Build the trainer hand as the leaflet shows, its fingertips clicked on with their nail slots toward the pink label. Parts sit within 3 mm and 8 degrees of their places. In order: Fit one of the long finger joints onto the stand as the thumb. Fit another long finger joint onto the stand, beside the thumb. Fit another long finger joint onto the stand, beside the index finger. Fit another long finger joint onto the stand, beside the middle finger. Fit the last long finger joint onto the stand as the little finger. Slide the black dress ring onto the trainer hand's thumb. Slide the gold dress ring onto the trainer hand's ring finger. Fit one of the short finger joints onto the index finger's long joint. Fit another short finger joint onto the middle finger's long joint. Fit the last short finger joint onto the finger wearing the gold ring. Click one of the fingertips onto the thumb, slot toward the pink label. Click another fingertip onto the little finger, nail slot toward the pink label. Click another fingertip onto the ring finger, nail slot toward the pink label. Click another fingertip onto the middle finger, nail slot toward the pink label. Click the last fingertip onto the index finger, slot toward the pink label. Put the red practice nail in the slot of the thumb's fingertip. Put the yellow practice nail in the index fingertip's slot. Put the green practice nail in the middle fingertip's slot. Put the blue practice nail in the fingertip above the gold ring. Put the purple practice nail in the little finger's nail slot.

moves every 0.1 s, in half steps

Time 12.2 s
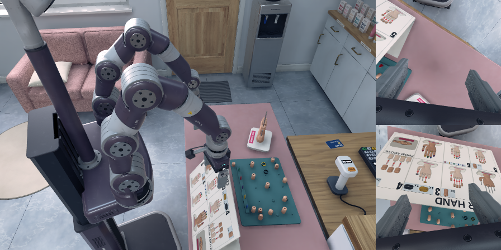C545 R519695382499600500461500592094e471588370 L501708466501600500462500593094e455598459

R497498499 L497498499
R497492499 L497494499
R497480499e500482500 L497480499e500482500
R497464499e500464500 L497462499e500464500
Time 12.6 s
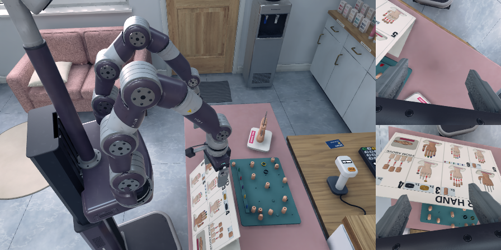C545 R519692382499600500461500592094e471587370 L501704466500600500462500593094e455596459

R496452502e498456501 L498452501e498456501
R496448502e495458498 L496450502e496456500
R497454499e497458499 L498454501e497458499
R497460499e503460501 L497460499e500462500
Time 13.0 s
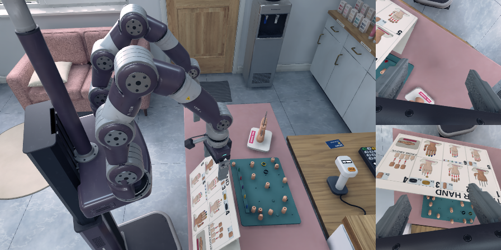C545 R519682382499600500461500592094e470577370 L501694466500600500462500593094e454587459

R498464501e505462502 L499462498e503462501
R498476501e510468502 L497474499e509468500
hold
hold
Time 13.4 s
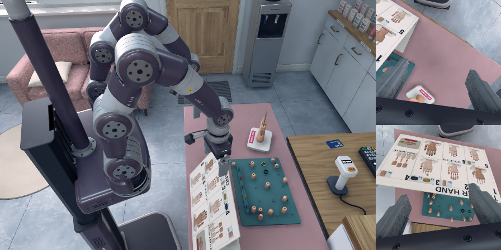C545 R519678382499600500461500592094e472570371 L501690466500600500462500593094e455580459

R497498499
hold
hold
B500500499
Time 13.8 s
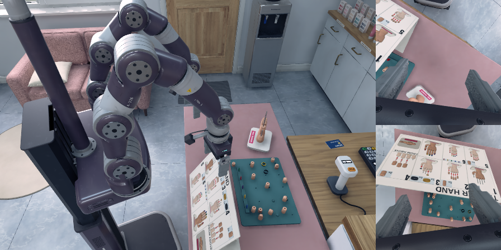C545 R519678382499600500461500592094e471571370 L501690466500600500462500593094e455580459

B500501496
B499502491
B499504485
B499505479
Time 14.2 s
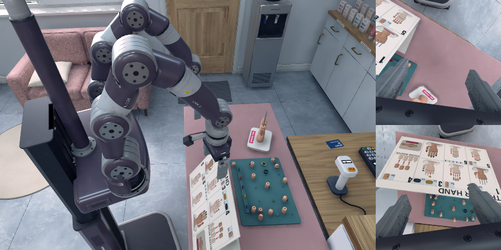C545 R518678380499600500465500594094e470571370 L502690464500600500465500594094e456580458

B499506473
B499507468
B498509463
B498510457
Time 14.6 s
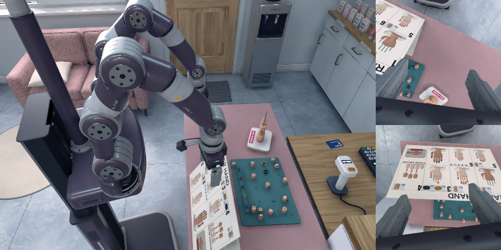C545 R513678372499600500475500597094e465571368 L507690457500600500475500597094e460581457

B498511453
B498512448
B497514443
B497514440
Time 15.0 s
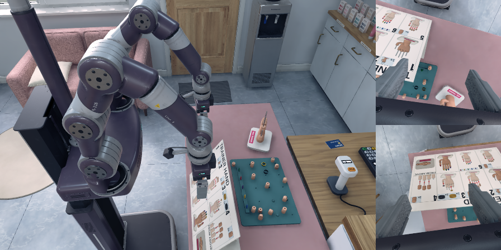C545 R503678362499600500491500600094e456571365 L511690447500600500492500600094e465580455

B498515436
B498516432
B497517428
B497518425
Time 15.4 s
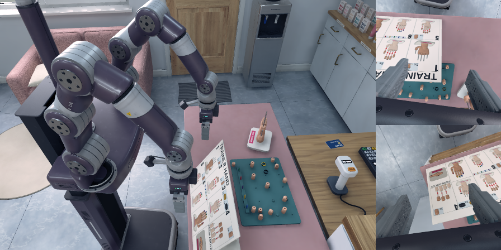C545 R491678352499600500509500600094e444571364 L515690434500600500510500599094e471581450

B497518424
B497519421
B497519419
B497520417
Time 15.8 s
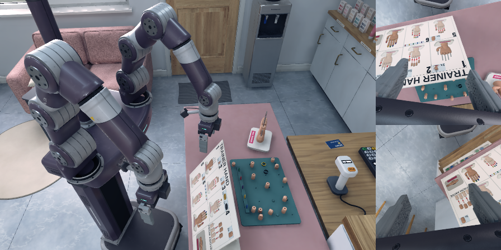C545 R470678343499600500536500593094e430571367 L515690416500600500537500593094e477581443

B497520417
B497520416
B497519416
B497520415
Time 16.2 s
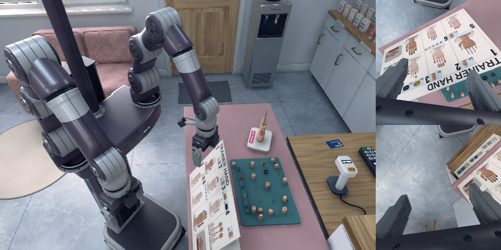C545 R449678339500600501559500581094e416571373 L511690398500600500559500580094e481581435

R498498501 B497520415
B497520417
B497519419
B497519421
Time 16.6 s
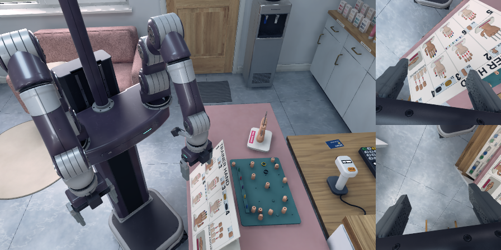C545 R428678341500600501577500564094e404571382 L503690382500600500578500563094e483581425

B497519420
B497518424
B497517427
B497516430
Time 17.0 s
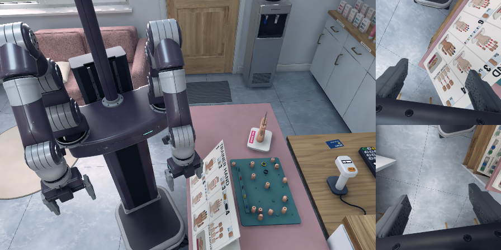C545 R409678348500600501590500544094e396571393 L492690370500600500590500543094e482581417

B497516433
B498515438
B498514440
B498513444
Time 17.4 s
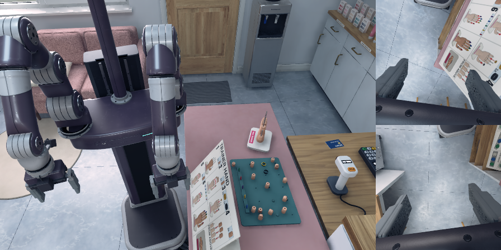C545 R396678356500600501597500526094e391571403 L481690363500600500597500525094e480581410

B498512450
B498511454
B498509459
B498508465
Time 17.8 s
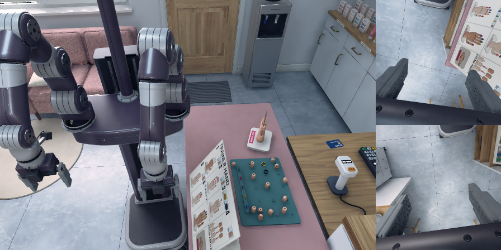C545 R387678363500600501599500513094e388571412 L472690358500600500599500512094e478581405

B498507470
B499506475
B499505481
B499503486
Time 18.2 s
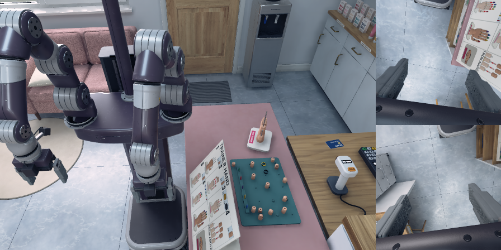C545 R383678367500600501600500506094e388571416 L468690357500600500600500505094e477580402

B500502492
hold
hold
hold
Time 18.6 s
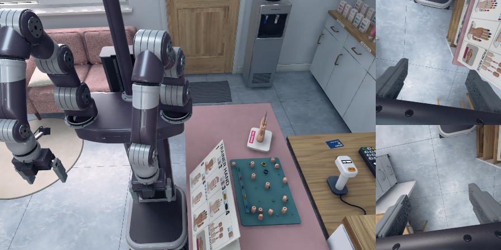C545 R383678368500600501600500505094e388571417 L467690356500600500600500504094e476580402

hold
L519500515
L540502532500502500495
L563506547500504500500
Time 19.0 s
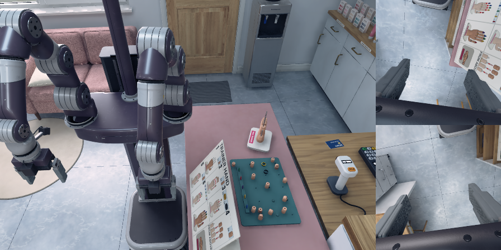C545 R382678368500600501600500505094e388571417 L473691361500600500600500503089e478579404

L580508559500504500495
L590508566500504500500
L596510569502506499494
L596510569502508499500
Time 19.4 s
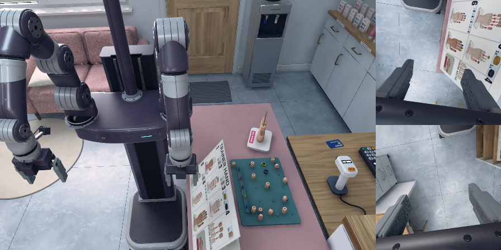C545 R383678368500600501600500505094e388571417 L491693373499600500600501499078e488577410

L594510570501508497493
L594510570501506497500
L597510571501508497493
L597510571501508497500
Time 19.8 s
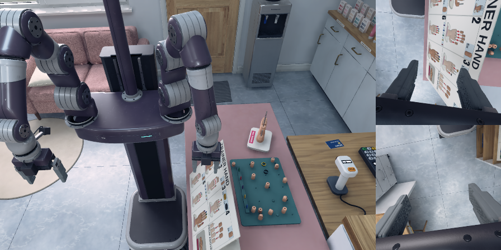C545 R383678368500600501600500505094e388571417 L514696389498600499600502493064e498576416

L597510571501508497492
L596510569501510497500
L598510568502510495492
L598510570503508496500
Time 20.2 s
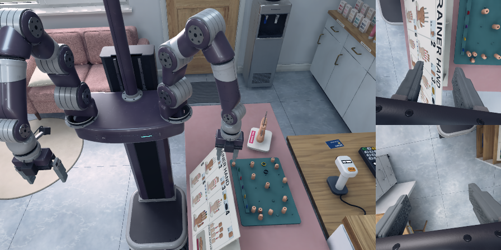C545 R383678368500600501600500505094e388571417 L535698404499600499599501486048e510578422

L596510569503508496493
L598512570503510496500
L598510570501510497493
L598510570501508497500
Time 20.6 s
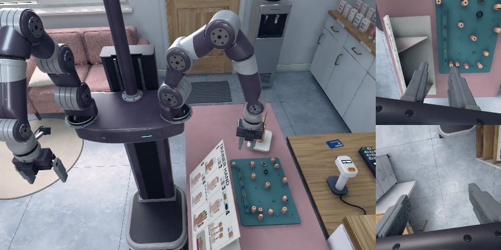C545 R383678368500600501600500505094e388571417 L557701419498600499598501479034e524582429

L593512568503508496496
L580524559503508496500
L561538544501506497500
L538564528501506497500
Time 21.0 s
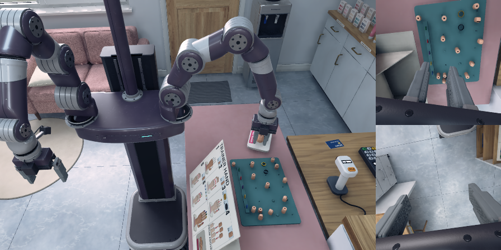C545 R383678368500600501600500505094e388571417 L573708431499600499597501474030e536590436

L520588515503508496500
L507606505503508496500
L501614502501506497500
L498614501499506498500
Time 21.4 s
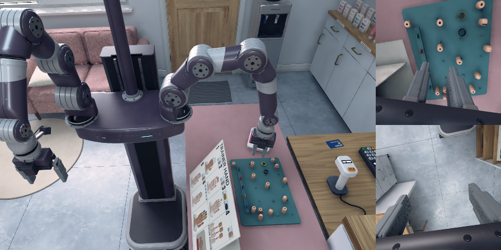C545 R383678368500600501600500505094e388571417 L574732432498600500595501469030e548607435

L498612501499506498500
L498602501501504497500
L497584499
L497560499500502496500
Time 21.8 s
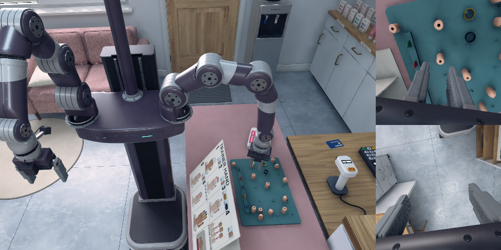C545 R383678368500600501600500505094e388571417 L574753432499600500594501466030e556626434

L498538501
L498518501
L498506501
L497500499500500500500
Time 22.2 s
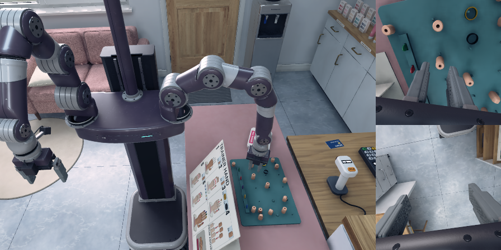C545 R383678368500600501600500505094e388571417 L574757432500600500594500466030e557632434

hold
L498498501
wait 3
L496496502
hold
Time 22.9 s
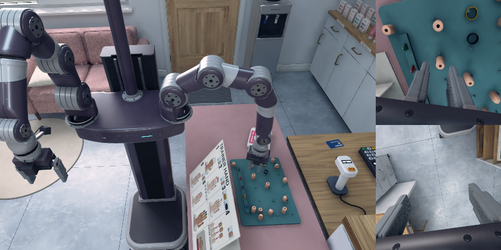C545 R383678368500600501600500505094e388571417 L574756432500600500594500466030e557631434

hold
hold
L502500495
L506506488
L502518490
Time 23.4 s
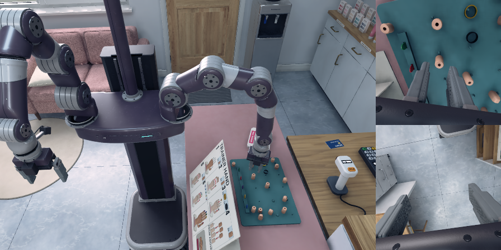C545 R383678368500600501600500505094e388571417 L575757431500600500594500466030e557632433

L500528496
L498534501
L498536501
L498532501
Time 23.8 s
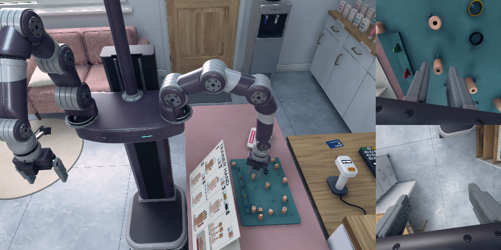C545 R383678368500600501600500505094e388571417 L575765430499600500594501466030e558640433

L498528501
L498514501
hold
hold
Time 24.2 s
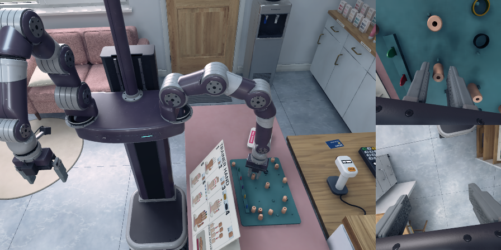C545 R383678368500600501600500505094e388571417 L575769430500600500594500466030e558644433

hold
L500498500500500500470
hold
hold
hold
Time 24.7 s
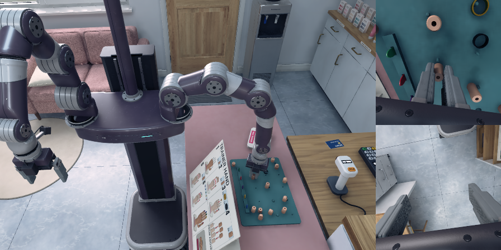C545 R383678368500600501600500505094e388571417 L575769430500600500594500466017e559644433

hold
hold
L498476501
L498452505
L503430521
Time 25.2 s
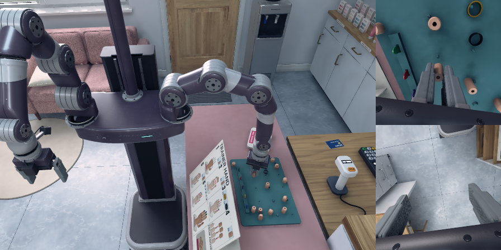C545 R383678368500600501600500505094e388571417 L575762431500600500594500466017e558639433

L510414539
L515406553
L519404562
L519404566
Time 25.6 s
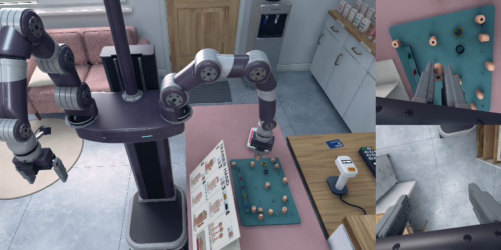C545 R383678368500600501600500505094e388571417 L579741443500600500594500466017e555621442

L519404566
L522404567
L522406569
L524414577
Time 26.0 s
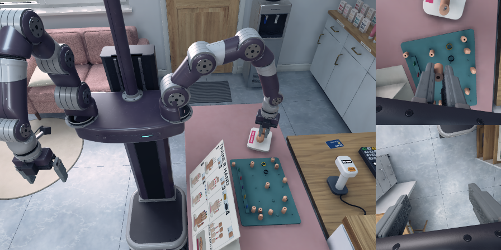C545 R383678368500600501600500505094e388571417 L584723456500600500594500466017e548606451

L525428583500500500500
L524448582
L523466575
L519484557
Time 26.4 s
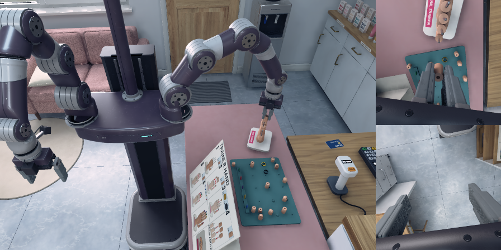C545 R383678368500600501600500505094e388571417 L589711473500600499594500466017e545602461

L512494539
L504496518
L498498505500500500500
hold
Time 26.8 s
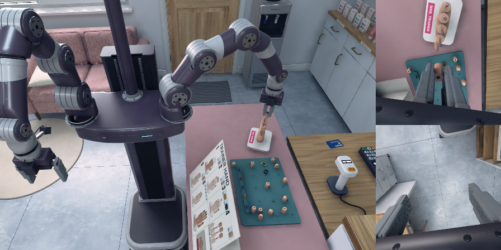C545 R383678368500600501600500505094e388571417 L591711479500600500594500466017e545603464

hold
hold
hold
L499498498
hold
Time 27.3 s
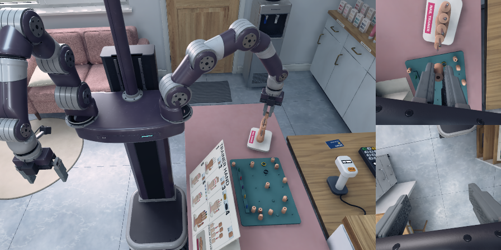C545 R383678368500600501600500505094e388571417 L591711478500600500594500466017e546603464

hold
hold
L496502502
L495510503
L496522502
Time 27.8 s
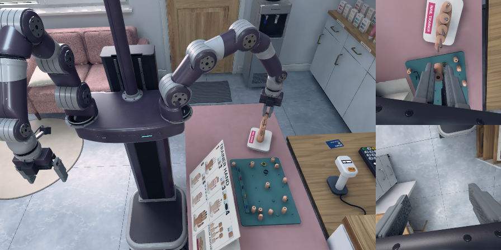C545 R383678368500600501600500505094e388571417 L591712479500600500594500466017e546604464

L498532501
L498540501
L497546499
L497544499
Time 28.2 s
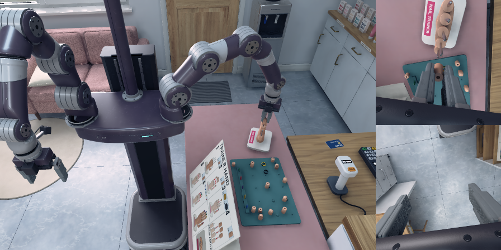C545 R383678368500600501600500505094e388571417 L591722479499600499594500466017e549610465

L497544499
L497538499
L498528501
L498514501
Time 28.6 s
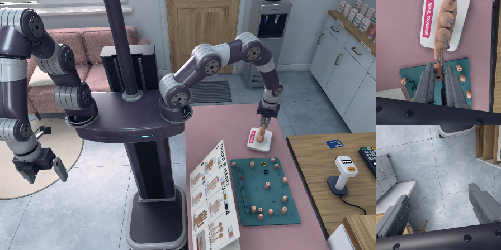C545 R383678368500600501600500505094e388571417 L591730479499600499594500466017e552616466

hold
hold
hold
hold
L498502501
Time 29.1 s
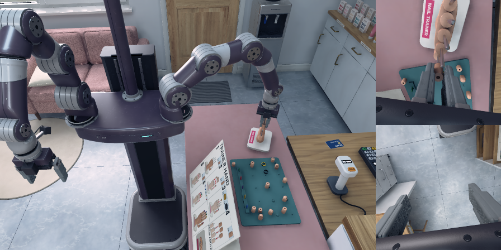C545 R383678368500600501600500505094e388571417 L591730479500600500594500466017e552617466

L498508501
L497508499502498499500
L498508496
L496508495500500500500
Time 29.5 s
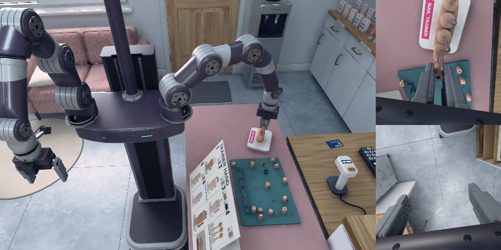C545 R383678368500600501600500505094e388571417 L591733479500600500594500466017e552618466

L496508497
hold
hold
hold
hold
